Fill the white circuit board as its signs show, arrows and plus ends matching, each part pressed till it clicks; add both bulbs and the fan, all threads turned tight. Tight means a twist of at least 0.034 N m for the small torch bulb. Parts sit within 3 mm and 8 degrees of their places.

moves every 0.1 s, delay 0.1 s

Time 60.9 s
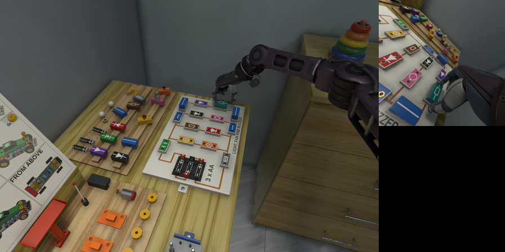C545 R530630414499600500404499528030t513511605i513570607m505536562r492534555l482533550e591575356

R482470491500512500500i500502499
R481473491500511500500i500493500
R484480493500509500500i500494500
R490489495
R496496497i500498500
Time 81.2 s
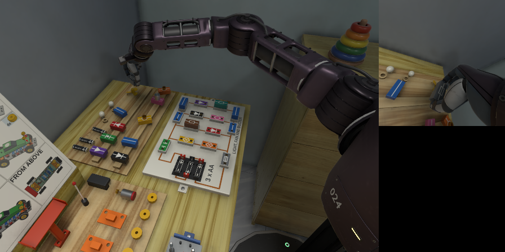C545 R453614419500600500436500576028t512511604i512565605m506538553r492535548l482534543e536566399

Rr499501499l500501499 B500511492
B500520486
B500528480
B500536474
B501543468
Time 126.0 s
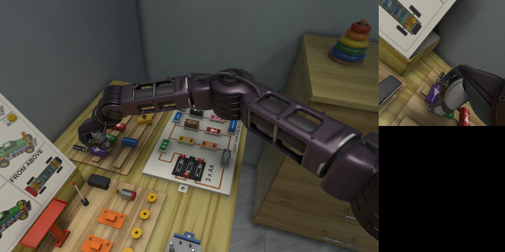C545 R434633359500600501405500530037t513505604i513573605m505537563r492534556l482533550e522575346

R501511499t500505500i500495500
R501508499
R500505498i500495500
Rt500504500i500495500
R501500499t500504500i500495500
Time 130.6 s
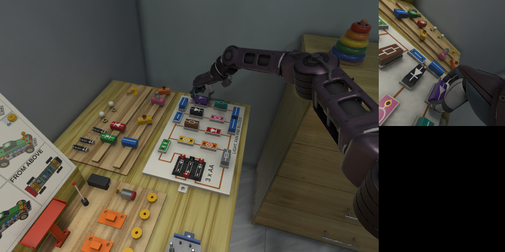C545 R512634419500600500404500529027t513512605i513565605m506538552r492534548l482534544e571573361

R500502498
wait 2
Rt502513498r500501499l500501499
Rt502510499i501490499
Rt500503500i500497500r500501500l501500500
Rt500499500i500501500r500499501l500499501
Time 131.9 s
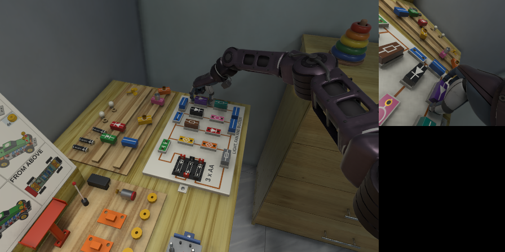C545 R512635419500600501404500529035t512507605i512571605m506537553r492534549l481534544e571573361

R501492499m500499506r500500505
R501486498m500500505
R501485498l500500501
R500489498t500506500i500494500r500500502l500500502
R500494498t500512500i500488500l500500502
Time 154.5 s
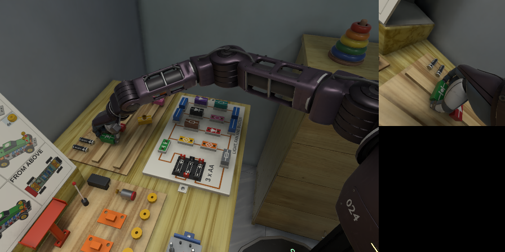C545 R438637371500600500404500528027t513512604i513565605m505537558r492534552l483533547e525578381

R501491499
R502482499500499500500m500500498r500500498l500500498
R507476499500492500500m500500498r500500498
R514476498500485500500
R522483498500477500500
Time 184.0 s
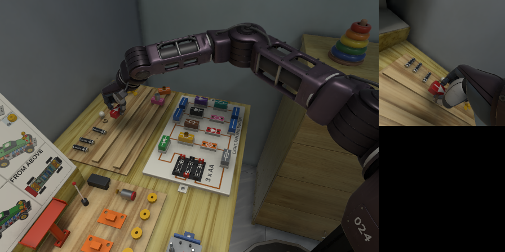C545 R452618385499600500411499546009t513525604i513554605m506537553r491535547l482535543e541566382

B515561421
B516564417
B516566415
B516566415
B516565416
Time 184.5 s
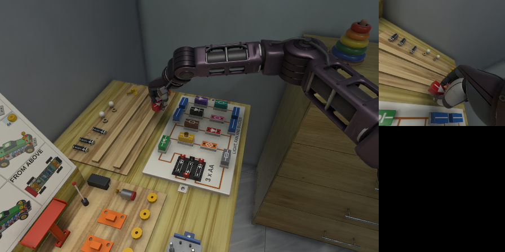C545 R484618390499600501428499570009t513525604i513554605m506537553r491535547l482535543e568566362

B515563417
B514560421
B513557426
B513554431
B511550436
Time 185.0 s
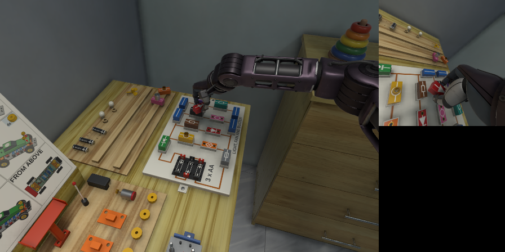C545 R515618387499600501451499587009t513525604i513554605m506537553r491535547l482535543e587566336

B510543444
B508538451
B506531461
B504525468
B503517478
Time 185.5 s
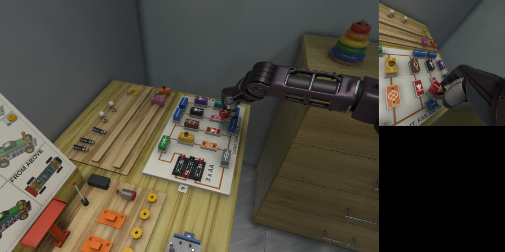C545 R532618380500600501466499594009t513525604i513554605m506537553r491535547l482535543e595566318

B502509488
hold
hold
hold
hold
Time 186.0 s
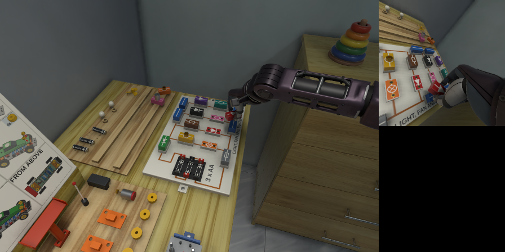C545 R534618380500600501468499595009t513525604i513554605m506537553r491535547l482535543e596566316

hold
hold
hold
R493504501500509500500
R485508502501518500500t502512497r500501500
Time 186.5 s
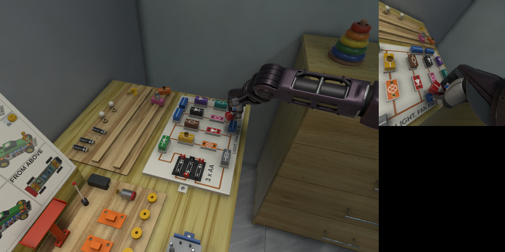C545 R533619380500600501472499596009t513525604i513554605m506537553r491535547l482535543e594566317

R478512502501524500500
R478513503501526500500
R480515503501526500500
R482515503501525500500
R487516502501520500500
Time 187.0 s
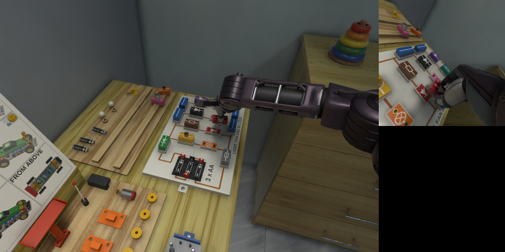C545 R523626382500600502516498599009t514525604i513554605m506537553r491536547l482535543e574569319

R492516500501514499500
R498511499
R500504499500502500500
hold
hold
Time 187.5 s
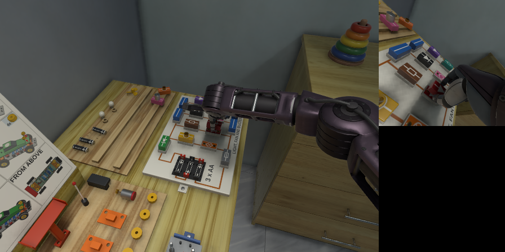C545 R521631383501600502529498596009t514525604i513554605m506537553r491536547l482535543e567572318

R500500499500499500500
R500502499499498499500
R501504499499498499500
R500504498
R500504498
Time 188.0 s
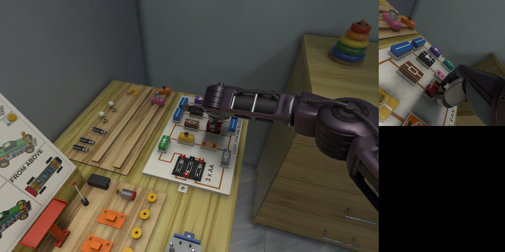C545 R521633383502600501526499596009t514525604i513554605m506537553r491536547l482535543e567572318

R500504499
R501503499
R500503499
hold
hold
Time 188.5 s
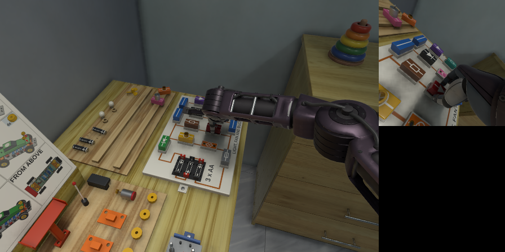C545 R521635383502600501526499596009t514525604i513554605m506537553r491536547l482535543e566573318

hold
Rt500506498i500494498
Rt499500500i500499500
Rt500498500i500502500
Rt500496500i500504500
Ri500504500
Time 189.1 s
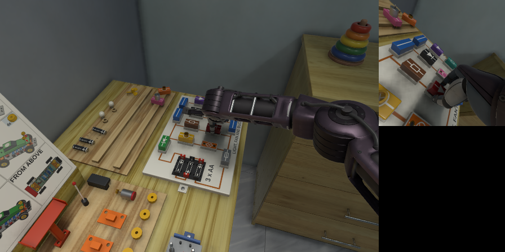C545 R521635383502600501526499596012t513523605i513556606m506537553r491536547l482535543e566573318

Rt500497500
Rm500499504r500500503l500499503
Rm500498506r500499503
R501496498m500498506r500498506l500498505e500496501
R501489498m500500505r500499503l500499502e503491500
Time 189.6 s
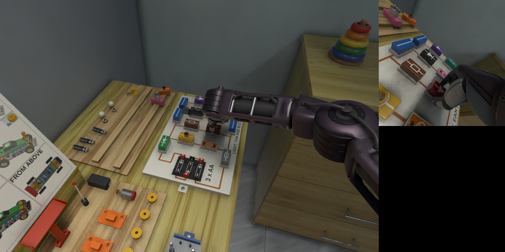C545 R521635383502600501526499596016t513519605i513559606m506536557r491535550l481534545e566573318

R500485499m500501504r500500503
R500486499m500500502r500500502l501500501
R500491499500494500500t500502500i500498500m500500502r500499503l501500503
R500496499500482500500m500501501r500500502
R501499499499474500500r500500501
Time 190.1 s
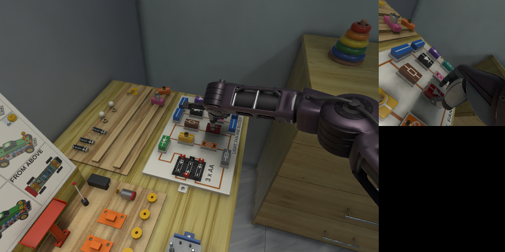C545 R521629383502600501520499598015t513520605i513559606m506536562r491534555l482533549e570570319

R501499499499471501500
R500499498500470501500
R500499498500470500500
R501500498500470500500
R501500499500470501500
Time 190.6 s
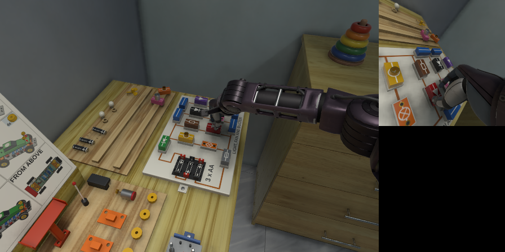C545 R521629382501600500469500595014t513521605i513558606m506537562r491534555l482533550e581571319

R501500499500470501500
R500499499500471500500
R500499499500470500500
R500500499500470500500
R500500499500476500500
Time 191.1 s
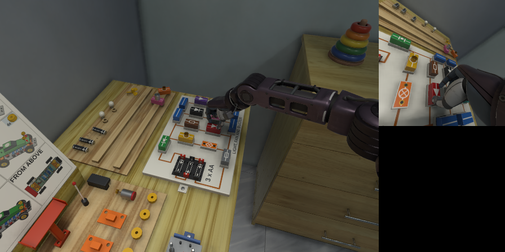C545 R521630383500600500425500566014t513521605i513558606m506537562r491534555l482533550e582575318

R499500498500487500500
R500502498
R501505498
R502508498t499500500
R503511497
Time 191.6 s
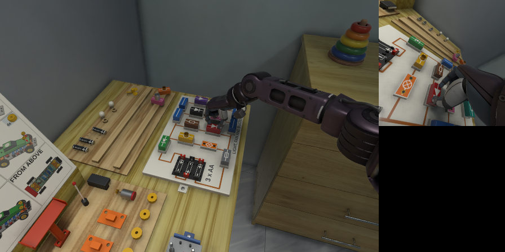C545 R521630382499600500415499553014t513522604i513558606m506537562r491534555l482533550e580576318

R504514497t499499500
R504518497
R504520498i500498499
Rt500496501i500497499
R503520499t500495501i501495499
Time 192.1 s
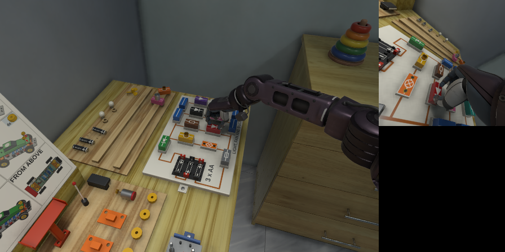C545 R522631382497600501415497553012t512525603i512561605m506537562r491534555l482533550e581577318

Rt501504500i502489498
Rt503518494i504476493m500500497r500500498l500500498
R501517500t502516496i503478494m500500498
R499511501t501506499i502489498m500500499r500500499l500500499e497499500
R494505503t499490503i498514504m500500501r500500501l500500501e495496501
R493501503t499485503i498520505r500500502
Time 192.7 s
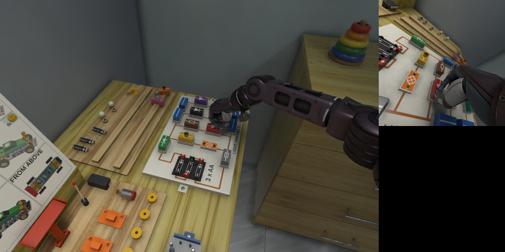C545 R523631382499600500415499553000t514531601i514544601m506537560r492534554l482533548e581576318

R497496501501499499500t499485503m500500501
R502489499503496499500t499486502i499512502m499500501l501500501
R512479499507490499500t499493501i499508501
R525472499512483498500t500499500i500501500
R532473499513480497500t500509500i500494500
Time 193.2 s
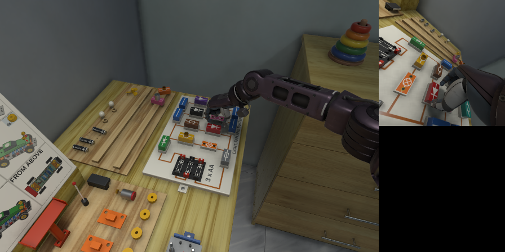C545 R524625383501600507410498544026t512513605i512565606m505537562r492534556l482533550e587573318

R530478499512482497500
R521486499508487498500i500494500
R509494499t501507499i501493499
Rt500501500i500498500
R499499499500500500500
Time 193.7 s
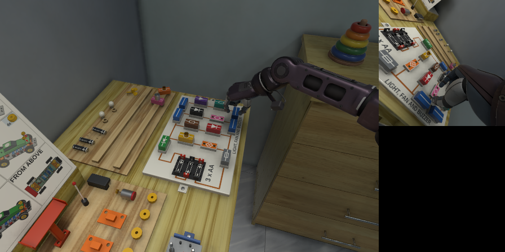C545 R535618383501598521403496522011t513523605i513556605m505537562r492534556l482533550e595571316

Ri499501500
Rt500499500 B500498502
R500500499 B499494508
B498487518
B496479527
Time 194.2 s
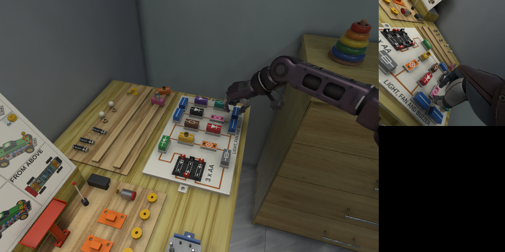C545 R534618384501598522402496521012t513522605i513557605m505537562r492534556l482533550e594572319

B495472537
B494466545
B494460553
B494453561
B494449567
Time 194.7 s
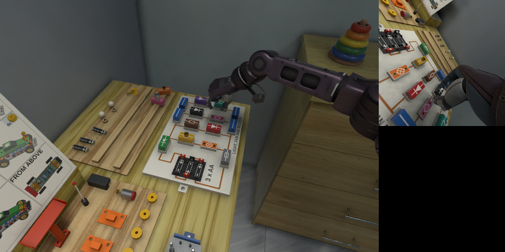C545 R517618389497598521400496505012t513522605i513557605m505537562r492534556l482533550e586572336

B493446572
B493442576
B493439580
B493437583
B492436584
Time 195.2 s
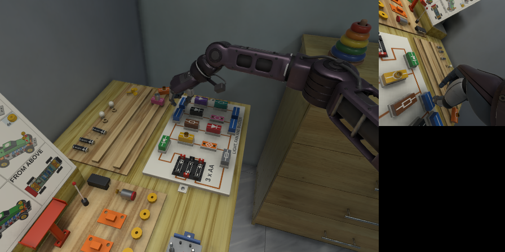C545 R487618392492598520402496478012t513522605i513557605m505537562r492534556l482533550e567572360

B492435585
B492435585
B493438583
B493441579
B493443575
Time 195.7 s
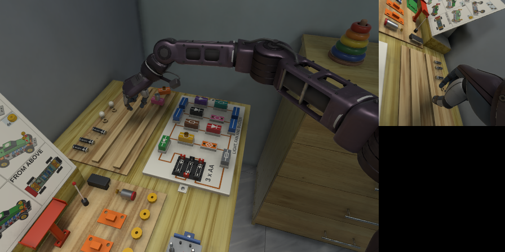C545 R454618386486598516414496450012t513522605i513557605m505537562r492534556l482533550e540571378

B493446570
B494451564
B494457557
B495462550
B495468542
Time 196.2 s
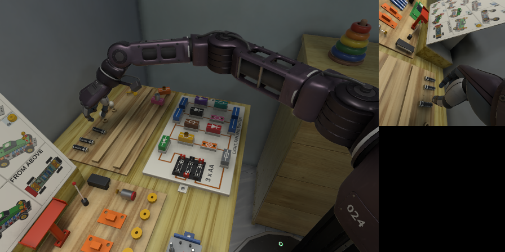C545 R430618373483598513428496431012t513522605i513557605m505537562r492534556l482533550e517571387

B496475533
B497483524
B498490514
hold
hold
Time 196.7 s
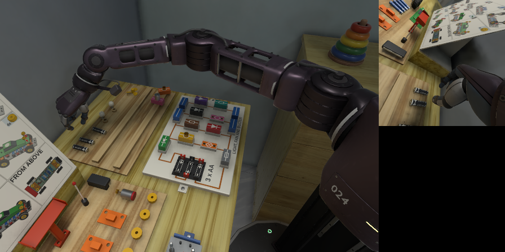C545 R421618367482598511435496424012t513522605i513557605m505537562r492534556l482533550e509571388

R506506509502495503500 B500500500
R511516520505489506500
R517526532508484508500
R520532537509481510500
R516530528507484509500
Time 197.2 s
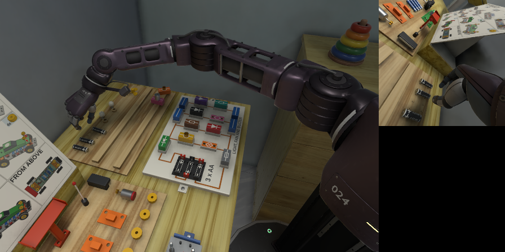C545 R426626376471595515449498414012t513522605i513557605m505537562r492534556l482533550e515575394

R509525516505489506500
R504515505
hold
hold
hold
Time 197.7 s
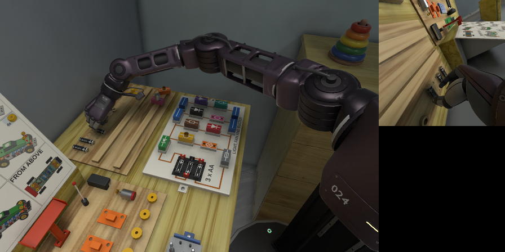C545 R429634383462591516460500408012t513522605i513557605m505537562r492534556l482533550e516577395

hold
hold
hold
R501499498
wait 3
R500503500
R500507500
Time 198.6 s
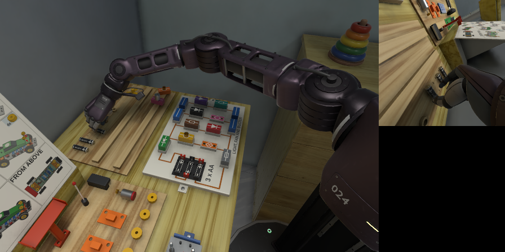C545 R429635383462591516460500408012t513522605i513557605m505537562r492534556l482533550e516577395

R500509500
R500509499t500506500i500495500
R500507499
R501505499t500506500i500495500
Rt500506500i501494500
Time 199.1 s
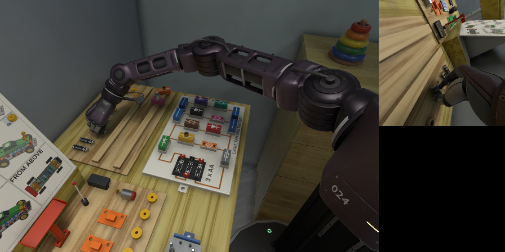C545 R429639383463591516460500408005t513527605i513552606m505537562r492534556l482533550e515579394

R501500499t500502500i501494500
Rt501504499i501497499
Rt501508497i501493497m500500499r500500499l500500499
R501499499t502513495i502489495m501500497r500500497l500500498
R501493499t501513495i502488495
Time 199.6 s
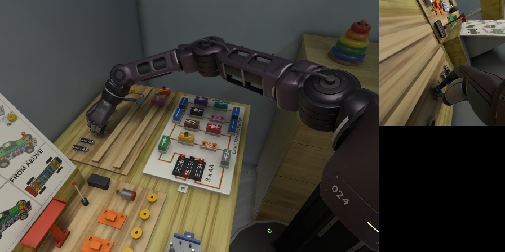C545 R429639383463591516460500408003t513529605i513551605m505537561r492534555l482533549e515579394

R501485499500501500500t501508497i501492497l501500498
R501473496500504500500t500505499i500495499m500500497r500500498l500500498
R503466491499508499500r500500498
R505464479497516497500r500500498l500500498
R507466469495522496500m500500498r500501498l500501499
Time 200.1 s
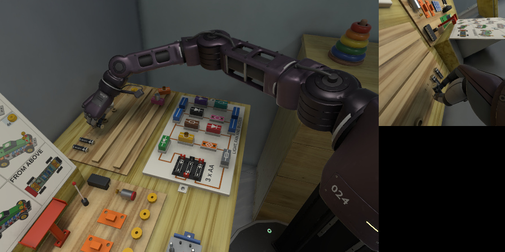C545 R430626379467592519450499414004t513528605i513551606m506537557r492534551l482533546e519574397

R508468463494525496500t501507498i501494498m500500499l500501499
R508471463494525496500t501508498i501493498m500500499l500501499
R507477469495521497500t501509497i501492497m500500499r500501498
R505484477496516498500t501510497i501491497m500500498l500501498
R503491488498509499500t501511496i502490496m500500498
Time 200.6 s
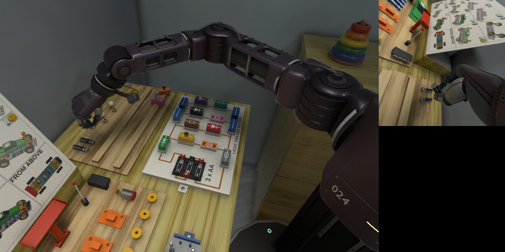C545 R433613363479596521421496439003t513529605i513551605m506537555r492535549l482534544e519571398

R501496495t501510497i501491497m500500498r500501498
Rt501506498i501495498r500501499
Ri501495499m500500501r500500501l501500501
Rt501505499l501499501
Rm500500502 B497506495
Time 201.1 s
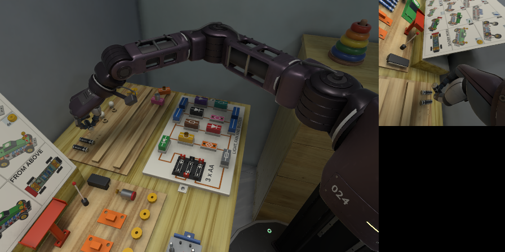C545 R433613362480596521419496441003t513529604i513551605m506537554r492536549l482535544e519571398

Rl500499501 B493516486
B488529475
B484541466
B480550459
B478556454
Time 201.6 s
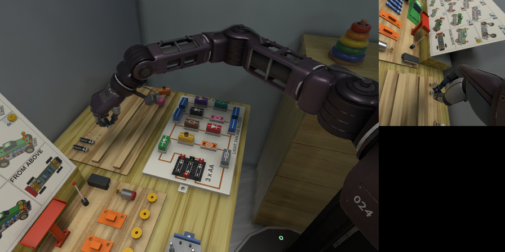C545 R452613365482596522414496449004t513528605i513551605m506537555r492535549l482534545e540571393

B477560450
B477562448
B477560450
B478556453
B480551457
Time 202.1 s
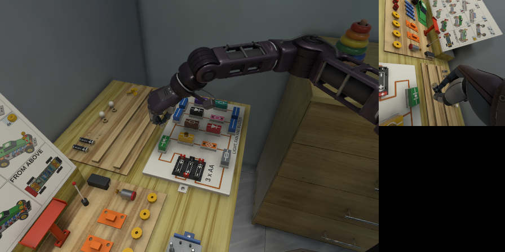C545 R487612366486596525406496465004t513528605i513551605m506537555r492535549l482534545e580571378

B483542464
B487531473
B492519484
hold
hold
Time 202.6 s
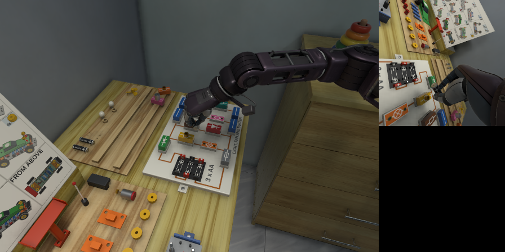C545 R504612364489596526404496473004t513528605i513551605m506537555r492535549l482534545e597571368

hold
hold
hold
hold
hold
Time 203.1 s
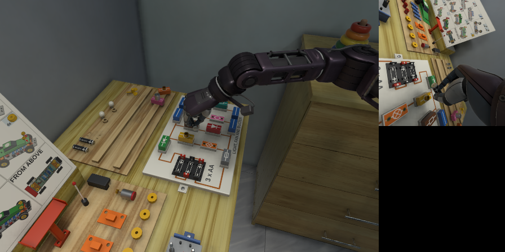C545 R504613365489596526404496473004t513528605i513551605m506537555r492535549l482534545e597571368

hold
R499506491499506499500
R498513481497514499500
R496519472496520499500
R496522469495524499500t500506498r500500501
R495525466495526498500
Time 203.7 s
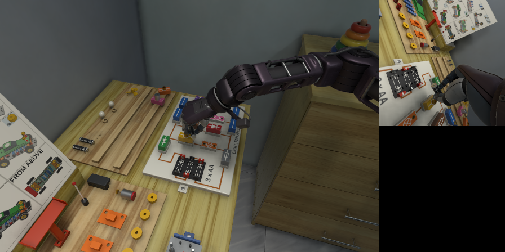C545 R503619357495597524400497493004t513528605i513551605m506537555r492535549l482534545e591573366

R496526468495525498500t500507498i500493498
R497523476496519499500t501508497i501492497r500500499
R499519486497512500500t501509497i501491497m500500499l500501499
R500511494t501510497i502490497m500500498r500500498
R501503498499502500500t500507498i501494498
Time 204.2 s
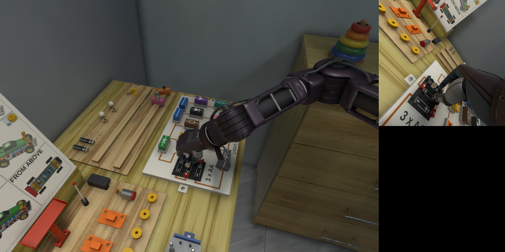C545 R501630345504599517404499526003t513529604i513551605m506537555r492535549l482534544e582577362

Rt500505499i501495499m499500500
Rm500500501r500500501
Rm500500502l500499501
hold
hold
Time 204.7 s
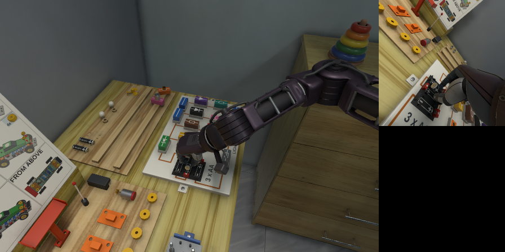C545 R501631345504599516404500527004t513528605i513551606m506537556r492535549l482534545e582577362

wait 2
R500503500500501499500
R500507501501502499500
R500510500
R501508500
R501505501502500500500
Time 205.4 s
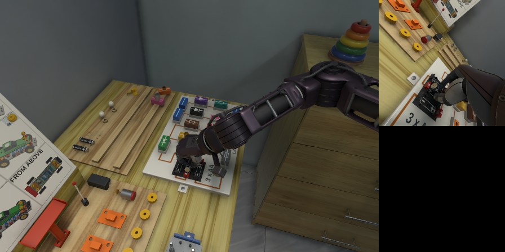C545 R501634345506598517404501529004t513528605i513551606m506537556r492535549l482534545e581578361

R501503502504500499500
R501503501507500498500
R501503500510500497500
R501504498512500497500
R500504498512500497500t501507498i501493498
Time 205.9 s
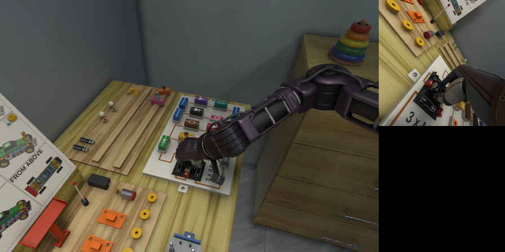C545 R501636346509595530404500529003t513528605i513551606m506537556r492535549l482534545e578579359

Rt501508497i501492497
R501502500t501509497i501491497m500500499r500500499l501501499
Rt501510497i501490497m500500498
Rt501511496i502489496r499501498
Rt500509497i501491497
R501500500498500500500t500503499i500497499m500500501r500500501
R501499499495500501500t500499500i500501500
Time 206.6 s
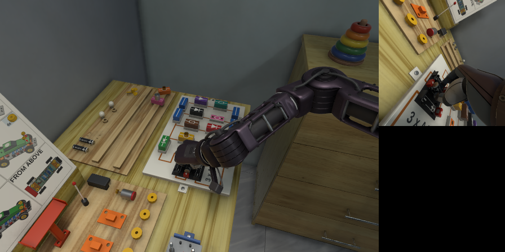C545 R501636346510593535404500529003t513529604i513551605m506537554r491536548l482535544e576580358

Rt500496500i500503500
Ri500503500
hold
R500498499t500498500l500499501
R501491499m500500502r500499502l500500502e500493501
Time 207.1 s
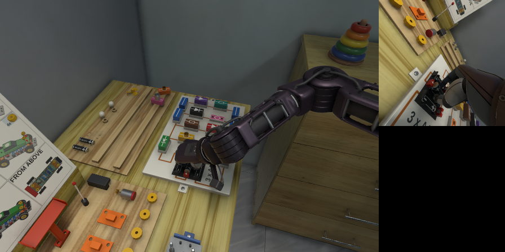C545 R501636346510594531404500529009t513525604i513554605m506537555r492536549l482535544e577580359

R501484499m500501503r500498503l500500503
R500484496m500499505r500499502l500499502
R499490494498500501500t500504500i500495500m499499506r500499505l500498504
R499496495491500503500
R500498500483500505500i500495500
